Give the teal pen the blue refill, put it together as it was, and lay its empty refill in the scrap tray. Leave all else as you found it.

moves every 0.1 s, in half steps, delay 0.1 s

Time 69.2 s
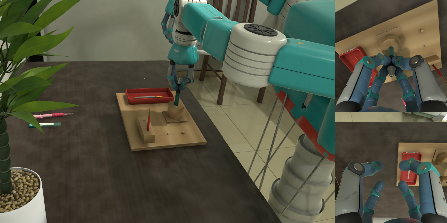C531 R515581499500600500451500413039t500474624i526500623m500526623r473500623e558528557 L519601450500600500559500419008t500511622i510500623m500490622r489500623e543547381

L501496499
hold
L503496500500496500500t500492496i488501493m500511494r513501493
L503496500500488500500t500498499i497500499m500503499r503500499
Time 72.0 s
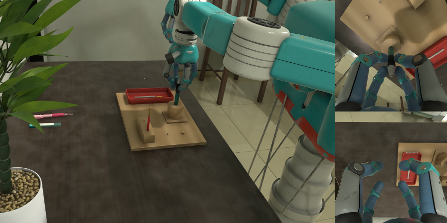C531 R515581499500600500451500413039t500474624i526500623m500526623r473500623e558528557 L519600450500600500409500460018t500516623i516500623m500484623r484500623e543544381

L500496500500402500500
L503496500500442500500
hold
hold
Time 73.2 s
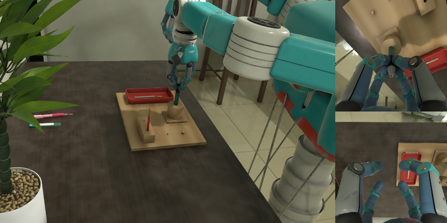C531 R515581499500600500451500413039t500474624i526500623m500526623r473500623e558528557 L518600449500600500409500459010t500511624i511500625m500488624r487500624e543544381

L503498500500612500500t500488491i481500486m500519487r519500487
L501498501500612500500t500487492i481500487
L503496500500612500500t500488493m500518489r518500489
L503496500500612500500m500517490
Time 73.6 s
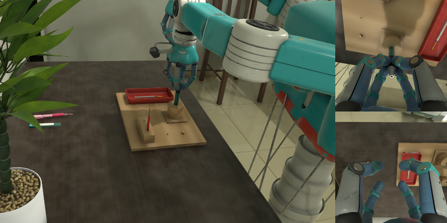C531 R515581499500600500451500413039t500474624i526500623m500526623r473500623e558528557 L518601449500600500408500539008t500510622i509500623m500490622r489500622e543545381

L503496500500610500500
L503496500500610500500
L503496500500612500500
L503496500500612500500
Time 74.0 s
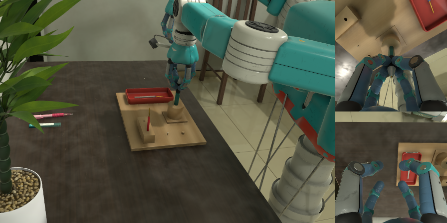C531 R515581499500600500451500413039t500474624i526500623m500526623r473500623e558528557 L518601449500600500466500594008t500510622i509500623m500490622r489500622e543546381

L501496499500612500500
L501496499500612500500
L501496499500610500500
L501496501500610500500
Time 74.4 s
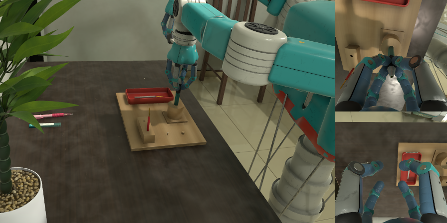C531 R515581499500600500451500413039t500474624i526500623m500526623r473500623e558528557 L518601449500600500546500589008t500510622i509500623m500490622r489500622e543547381

L501496501500612500500
L501498499500612500500
L501498499500612500500
L501498499500612500500
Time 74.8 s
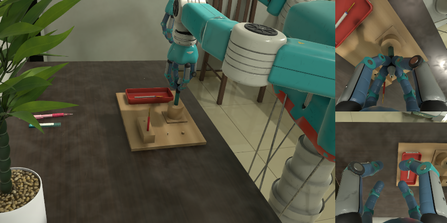C531 R515581499500600500451500413039t500474624i526500623m500526623r473500623e558528557 L518601449500600500597500526008t500510622i509500623m500490622r489500622e543547381

L503498500500610500500
L501498499500610500500
L501498499500612500500
L500496500499604501500
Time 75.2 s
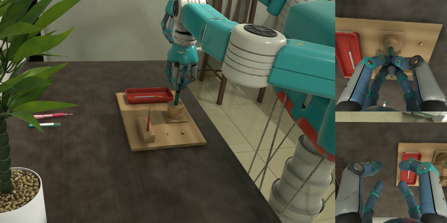C531 R515581499500600500451500413039t500474624i526500623m500526623r473500623e558528557 L518601449500600500585500447008t500510622i509500623m500490622r489500622e543548381

L501496501499566501500
L503498500500524500500
hold
hold
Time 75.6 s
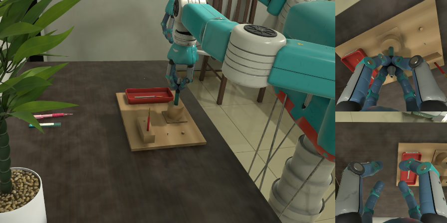C531 R515581499500600500451500413039t500474624i526500623m500526623r473500623e558528557 L519601450500600500557500418008t500510622i509500623m500490622r489500622e543548381

L500496500500498500500t500489494i483500489m500516490r517500490
L500496500500488500500t500495497i491500495m500508496r508500496
L501496499500474500500t500501500i500500501m500500501r500500501
L503498500500440500500t500502500i501500500m500498500r498500500
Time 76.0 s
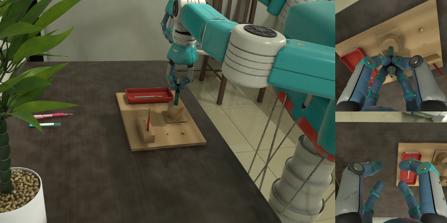C531 R515581499500600500451500413039t500474624i526500623m500526623r473500623e558528557 L518601449500600500562500422008t500511622i510500623m500489622r488500622e543548381

L503498500500408500500t500503500i503500500m500497500r497500500
L503498500500392500500
L500496500500388500500
L500496500500388500500
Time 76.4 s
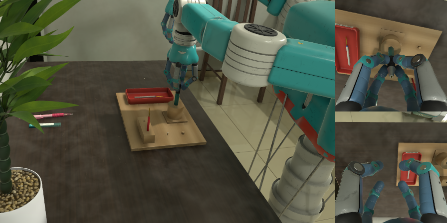C531 R515581499500600500451500413039t500474624i526500623m500526623r473500623e558528557 L519601449500600500597500477014t500514622i512500623m500486623r485500623e543547381

L503496500500386500500t500501500i503500500m500499500
L503496500501388501500m500498500r499500500e499506499
L503496500501388501500t500502500i503500500
L503498500500388500500
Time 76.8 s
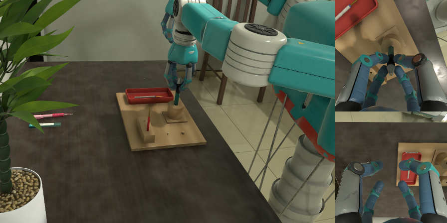C531 R515581499500600500451500413039t500474624i526500623m500526623r473500623e558528557 L518600449500600500583500556016t500515622i515500623m500485623r485500623e543547381

L500498500500386500500
L501498501500388500500t500500501
L503496500500388500500t500500501
L503496500500388500500
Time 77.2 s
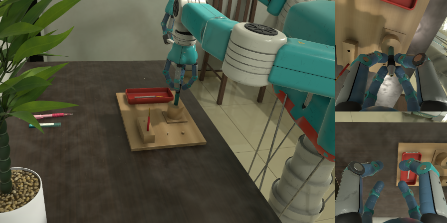C531 R515581499500600500451500413039t500474624i526500623m500526623r473500623e558528557 L518601450500600500513500599019t500516623i516500623m500484623r484500623e543547381

L500496500500388500500
L500498500500388500500
L503498500500388500500
L503498500500388500500
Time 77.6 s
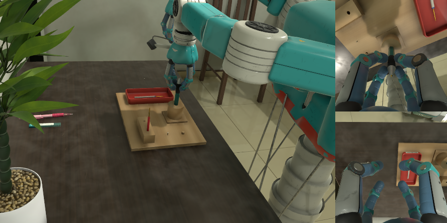C531 R515581499500600500451500413039t500474624i526500623m500526623r473500623e558528557 L518601450500600500436500577019t500516623i516500623m500484623r484500623e543546381

L501496499500388500500
L501496499500386500500
L501496501501388501500
L501498501501388501500
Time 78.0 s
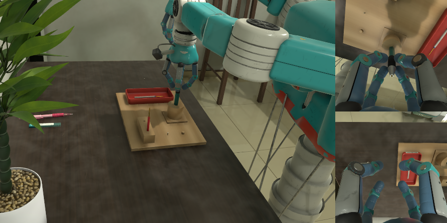C531 R515581499500600500451500413039t500474624i526500623m500526623r473500623e558528557 L518601449500600500400500504019t500516623i516500623m500484623r484500623e543545381

L503498500500388500500
L503496500500388500500
L501496501500396500500
L503498500500432500500
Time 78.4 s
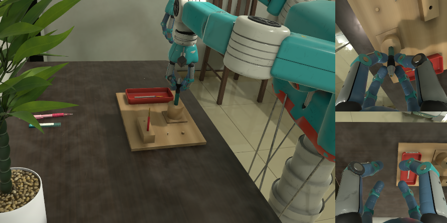C531 R515581499500600500451500413039t500474624i526500623m500526623r473500623e558528557 L518600450500600500429500430019t500516623i516500623m500484623r484500623e543544381

L503498500
hold
hold
L501498499500504500500t500495500i496500500m500503500r503500500
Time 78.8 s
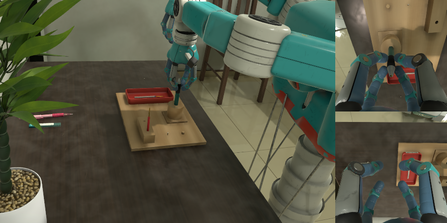C531 R515581499500600500451500413039t500474624i526500623m500526623r473500623e558528557 L518601449500600500444500417019t500516623i516500623m500484623r484500623e543543381

L501498499500508500500i495500500m500504500r504500500
L501498501500516500500t500494500
L501496501500528500500t500494500i495500500m500504500r505500500
L503496500500562500500t500496500i495500500m500500501r505500500
